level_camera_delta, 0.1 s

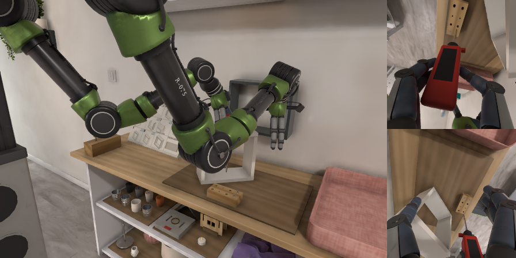R 292 286 809, 4 100 3, -19 3 -98, 119, tips 0 -69 145, 12 67 146, -12 67 146. L 134 261 807, 35 89 -29, 46 10 88, 35, tips 0 20 141, 12 -33 148, -12 -32 148. Base. Camera 1314, 0 30 95, 100 -1 0

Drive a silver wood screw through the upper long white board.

R500500500500500500499t500500500i500500500m500500500 L538533479498512498485t500468481i500535488m500533490 B500500500
